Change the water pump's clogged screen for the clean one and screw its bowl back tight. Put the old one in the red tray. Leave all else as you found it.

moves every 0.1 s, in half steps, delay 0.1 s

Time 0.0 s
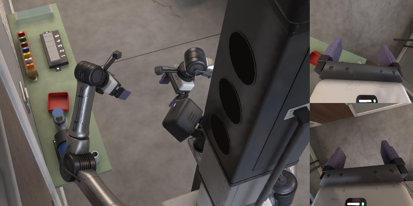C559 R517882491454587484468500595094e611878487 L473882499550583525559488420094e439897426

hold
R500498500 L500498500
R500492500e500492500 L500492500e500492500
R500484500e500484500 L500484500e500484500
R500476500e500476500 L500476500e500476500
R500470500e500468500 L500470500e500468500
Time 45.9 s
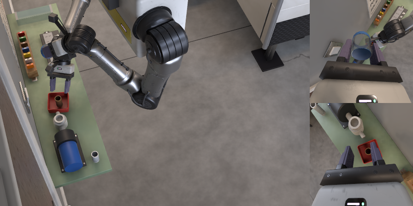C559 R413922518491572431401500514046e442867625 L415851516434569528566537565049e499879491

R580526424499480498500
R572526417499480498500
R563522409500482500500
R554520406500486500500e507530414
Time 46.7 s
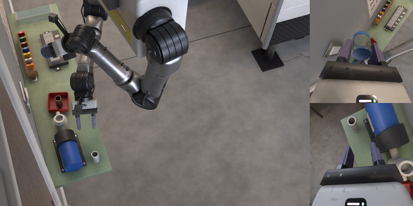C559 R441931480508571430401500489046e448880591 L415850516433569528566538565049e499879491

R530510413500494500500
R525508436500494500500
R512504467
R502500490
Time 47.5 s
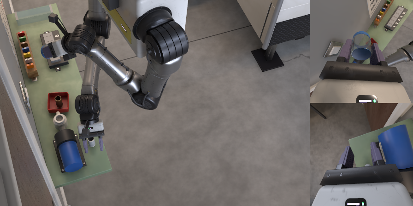C559 R448933459512571430402500483046e450881571 L415851516434569528566537565049e499879491

hold
R495496519
R489490540501504502500
R483494558501506502500
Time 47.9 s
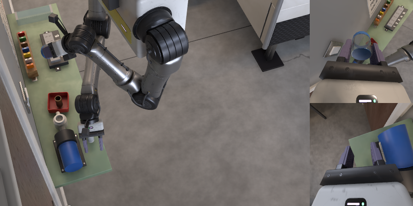C559 R448933461512571430402500483046e449881572 L415851515434569528566537565049e499879491

R483500561500506500500
R483508555500504500500
R489510540500504500500
R495506519
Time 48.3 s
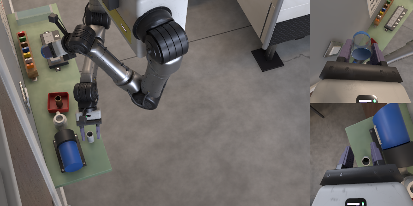C559 R444933473509571430401500487046e450881584 L415850516434569528566537565049e499879491

hold
hold
hold
hold
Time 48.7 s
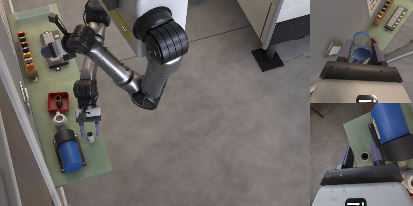C559 R444934476508571430401500488046e450881587 L415851516434569528566537565049e499879491

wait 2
R495500512500494500500
R492500525502488499500
R489500530503488500500
R493500524501490502500
R499502514500494500500
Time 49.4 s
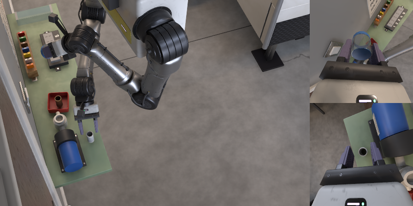C559 R442934480513572432402500482046e444880590 L415850516433569528566537565049e499879491

hold
hold
R500500500
hold
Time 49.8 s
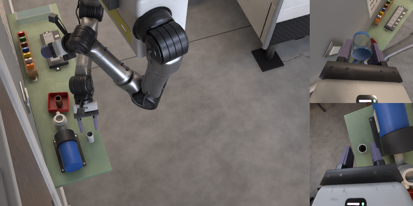C559 R442934482514572432402500479046e442880592 L415851516434569528566537565049e499879491

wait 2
R501514489
R503528479
R505534478
R503536485
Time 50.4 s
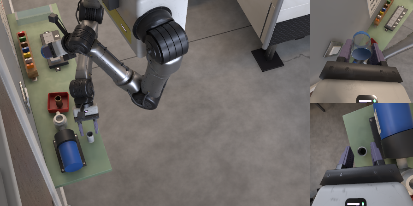C559 R442938479514572432402500479046e443880589 L415851516434569528566537565049e499879491

R501534492
R501526492
R502514496
R500504500
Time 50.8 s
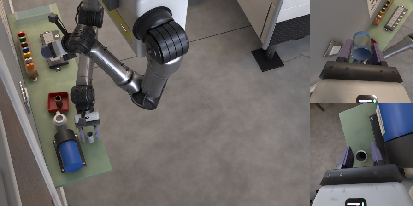C559 R443944477514572432402500479046e442880584 L415851516434569528566537565049e499879491

hold
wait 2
R500500500500500500476
hold
hold
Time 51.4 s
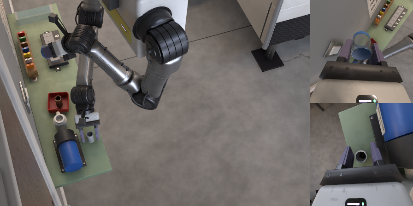C559 R443944477514572432402500479046e442880584 L415851516434569528566537565049e499879491

hold
hold
hold
hold
R500500500500500500493
R500500500500500500504
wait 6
R502472499
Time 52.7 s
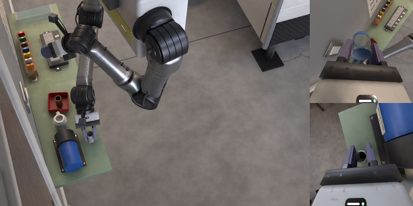C559 R443944477514572432402500479026e442880584 L415851516434569528566537565049e499879491

R502440499
R500416500
R494406502
R472418513500504500500
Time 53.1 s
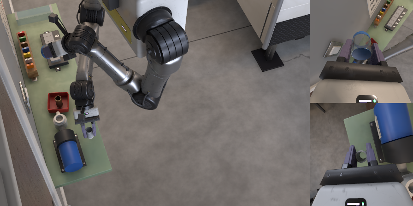C559 R443936477514572432402500479026e444880587 L415851516434569528566537565049e499879491

R445440525500508500500e470490533
R421470536500512500500e458486537
R408492542500514500500
R406504544500514500500
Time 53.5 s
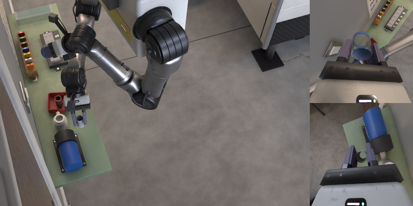C559 R432920482510572432401500485026e439878594 L415850516434569528566537565049e499879491

R409506541500514500500
R432514530500510500500
R460522520500506500500
R484516508500504500500
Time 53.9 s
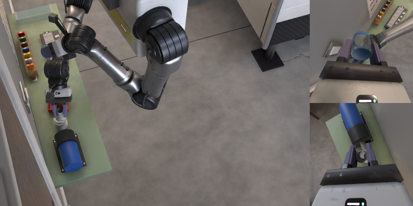C559 R414921490504572431400500494026e431875601 L415850516433569528566537565049e499879491

R494506502
hold
hold
R503508500
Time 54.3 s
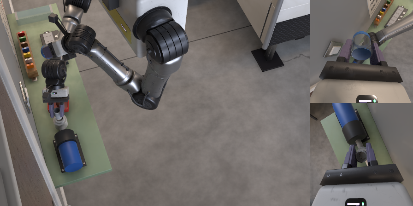C559 R411923491503572431400500496026e430875601 L415851516434569528566537565049e499879491

R503516500
R502518499
R500518500
R500516500
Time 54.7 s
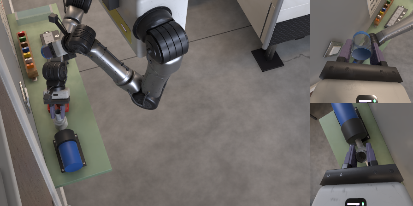C559 R412926491503572431400500495026e430875601 L415851516434569528566537565049e499879491

R500516500
hold
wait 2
R500502500500500500520
hold
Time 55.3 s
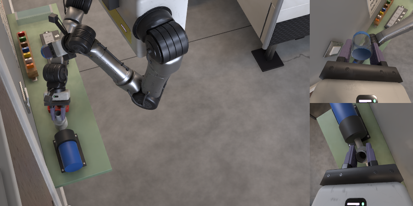C559 R412929491503572431400500496026e430875600 L415850516434569528566537565049e499879491

hold
hold
hold
hold
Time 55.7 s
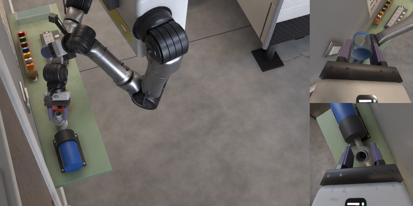C559 R412929491503572431400500496046e430875600 L415851516434569528566537565049e499879491

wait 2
R500480518
R500462541
R508454566500502500500
R520452577500504500540
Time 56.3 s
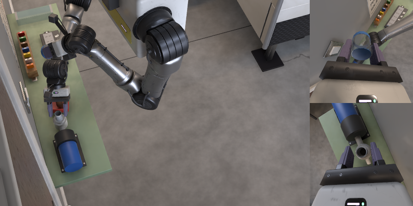C559 R412925495503572431400500496046e430874605 L415850515434569528566537565049e499879491

R532458585500506500540
R538466588500508500540
R543470589500510500540
R544470588500510500540 L499504498499500498500
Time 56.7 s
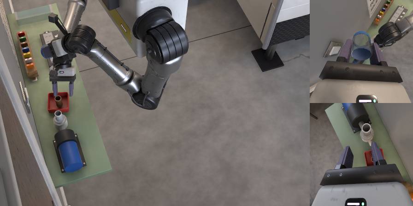C559 R416917511500572431400500499050e437867624 L415850516434569528566537565049e499879491

R544470588499510498500e560446582 L497530490494502489500
R543470589499510498500e584446573 L496558480491502479500
R544472588500510500500e605442564 L497578471487504472500
R544472585500510500500e608436556 L497588468485504469500
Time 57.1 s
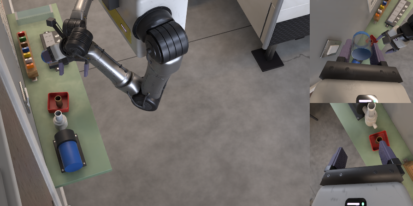C559 R426910530496572431400500507086e451856641 L414855514438574526569536563049e499879489

R535476574500508500500e589434546 L496592467483504467500
R527482561501506502500e555440538 L496592467483504467500
R515490534e523464522 L496590467483504467500
R506496511500502500500 L496590467483504467500
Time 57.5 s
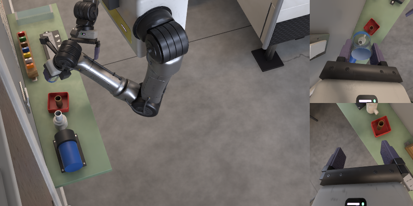C559 R435904549491572431401500513094e469842652 L413877507461590518579523557049e498880483

L496588467485504469500
L496588467485504469500e477498478
L497588468485504469500e472496476
L496586470487504472500
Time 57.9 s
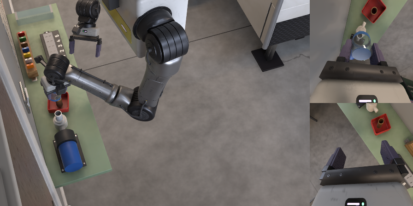C559 R436903551490572431401500514094e470841653 L412897500485599507585509552049e494880479

L498582481492504481500
L499574493495502491500
L502564499
L502552499
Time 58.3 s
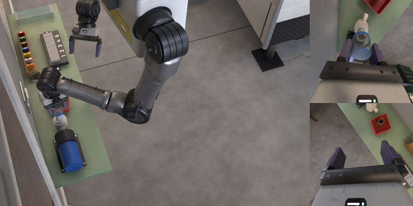C559 R436903551490572431401500514094e470841653 L412913495500600500587500550049e491879477

L500530500
hold
hold
hold
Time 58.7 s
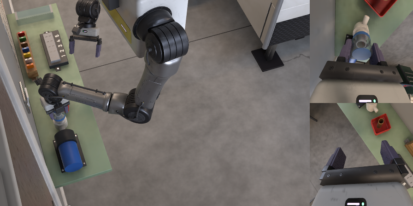C559 R436903551490572431401500514094e470841653 L412922495500600500587500550049e492879477

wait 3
L500516497e501500492
L502530496
L502530496
L500522500
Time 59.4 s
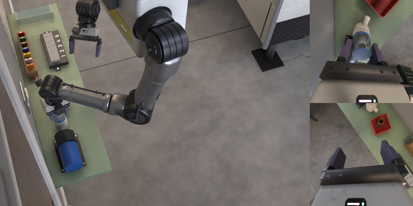C559 R436903551490572431401500514094e470841653 L412925495500600500587500550049e492879476

L502514499
hold
hold
R500500500 L504508499500500500510
L504508499500500500509
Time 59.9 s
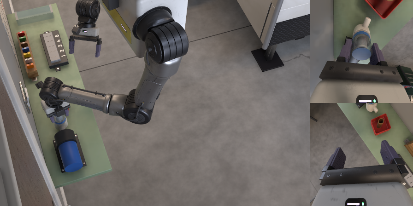C559 R436903551490572431401500514094e470841653 L412928495500600500587500550049e492879476

hold
L500504500
hold
L497496505
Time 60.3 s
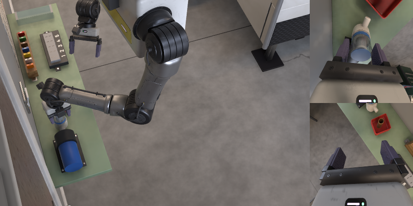C559 R436903551490572431401500514094e470841653 L412929495500600500587500550059e492879476

L498494507500500500483
L498494507
hold
hold
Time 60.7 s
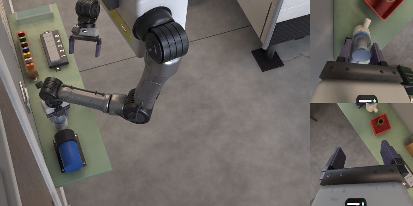C559 R435903550490572431401500514094e470841653 L412928495500600500587500550049e491879477

hold
hold
hold
L501500504502500499490
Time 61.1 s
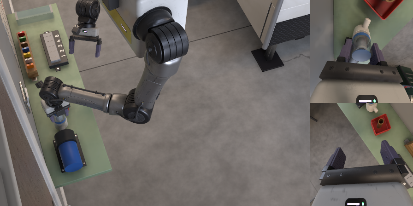C559 R436903550490572431401500514094e470841653 L412928495500600499587501550049e491879477

hold
hold
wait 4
L501502504503542500500
L501502504503584500500e485496445
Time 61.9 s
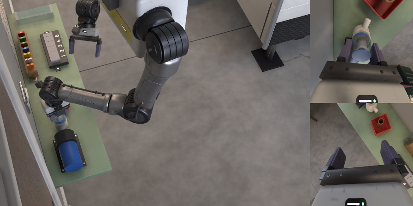C559 R436903550490572431401500514094e470841653 L412928495500600499587500550049e491879477

L501502504502600499500
L501502504500602500500
L501502504502600499500
L502502506502600499500e471482443
